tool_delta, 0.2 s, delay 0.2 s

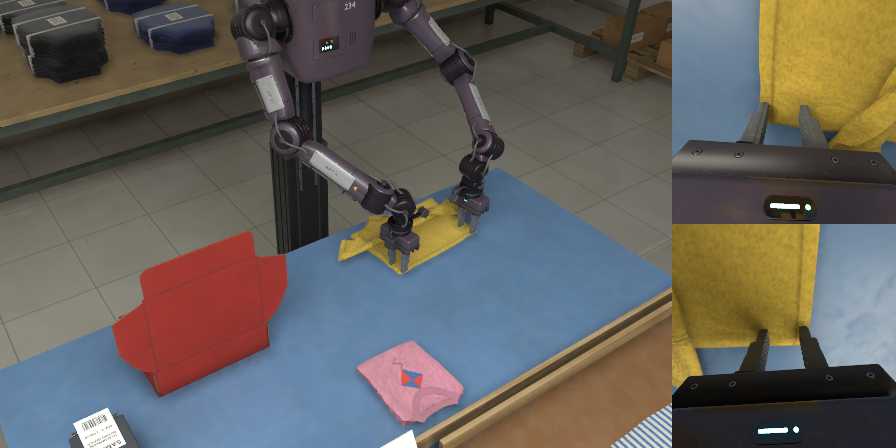R 166 1336 1603, 0 100 -1, 67 -1 -74, 36. L 387 1336 1782, 0 100 0, -67 0 74, 36. Base. Camera 1350, -1 60 80, 100 1 0

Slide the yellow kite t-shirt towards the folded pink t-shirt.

R500499503500500500495 L500500502500500500495 B500500500
